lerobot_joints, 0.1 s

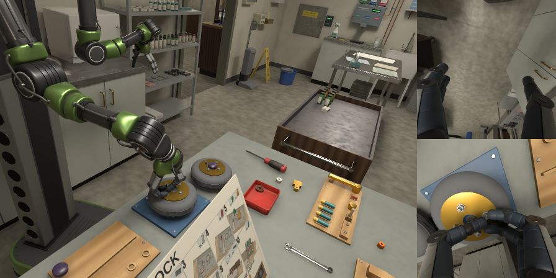R joints 8 18 68 36 -68 113, 608 -239 74, -2 -1 -100, -64 -77 2, 0, tips 0 -8 128, 12 10 131, -12 2 127. L joints 63 -8 118 -43 -111 -86, 166 550 193, 4 13 -99, -98 17 -1, 126, tips 0 75 145, 12 -74 147, -12 -74 147. Torso joints 845. Base. Camera 816 -837 648, -14 85 -50, 97 23 12
{"right_j1.pos": 8.4, "right_j2.pos": 17.9, "right_j3.pos": 68.0, "right_j4.pos": 35.9, "right_j5.pos": -67.8, "right_j6.pos": 113.1, "right_grip.pos": 0, "right_thumb_x.pos": 0.0, "right_thumb_y.pos": -7.8, "right_thumb_z.pos": 127.8, "right_index_x.pos": 11.5, "right_index_y.pos": 10.1, "right_index_z.pos": 131.0, "right_middle_x.pos": -11.5, "right_middle_y.pos": 1.5, "right_middle_z.pos": 126.9, "left_j1.pos": 63.0, "left_j2.pos": -7.6, "left_j3.pos": 118.4, "left_j4.pos": -42.7, "left_j5.pos": -110.5, "left_j6.pos": -85.7, "left_grip.pos": 100, "left_thumb_x.pos": 0.0, "left_thumb_y.pos": 75.2, "left_thumb_z.pos": 145.4, "left_index_x.pos": 11.5, "left_index_y.pos": -74.1, "left_index_z.pos": 146.5, "left_middle_x.pos": -11.5, "left_middle_y.pos": -74.1, "left_middle_z.pos": 146.5, "t1.pos": 844.8, "forward.pos": 0.0, "left.pos": 0.0, "turn_left.pos": 0.0}

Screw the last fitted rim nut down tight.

{"right_j1.pos": 4.6, "right_j2.pos": 13.2, "right_j3.pos": 74.2, "right_j4.pos": 17.4, "right_j5.pos": -50.8, "right_j6.pos": 152.4, "right_grip.pos": 0, "right_thumb_x.pos": 0.0, "right_thumb_y.pos": 0.5, "right_thumb_z.pos": 123.4, "right_index_x.pos": 11.5, "right_index_y.pos": -2.5, "right_index_z.pos": 123.2, "right_middle_x.pos": -11.5, "right_middle_y.pos": 0.4, "right_middle_z.pos": 126.1, "left_j1.pos": 63.0, "left_j2.pos": -7.6, "left_j3.pos": 118.5, "left_j4.pos": -42.7, "left_j5.pos": -110.6, "left_j6.pos": -85.8, "left_grip.pos": 100, "left_thumb_x.pos": 0.0, "left_thumb_y.pos": 75.2, "left_thumb_z.pos": 145.4, "left_index_x.pos": 11.5, "left_index_y.pos": -74.1, "left_index_z.pos": 146.5, "left_middle_x.pos": -11.5, "left_middle_y.pos": -74.1, "left_middle_z.pos": 146.5, "t1.pos": 844.6, "forward.pos": -0.2, "left.pos": 0.0, "turn_left.pos": 0.0}
